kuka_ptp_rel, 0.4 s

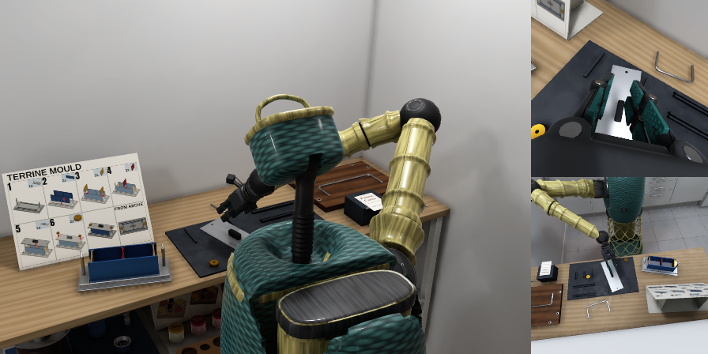R joints 129 41 47 124 56 42 81, 752 -107 119, 66 24 -72, 34 -94 0, 30. Torso joints 591. Base. Camera -885 510 1073, 82 -38 -43, -41 -91 1

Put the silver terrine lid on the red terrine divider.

PTP_REL {A1 -2.21, A2 3.29, A3 -0.67, A4 0.67, A5 -6.58, A6 -1.75, A7 0.67}
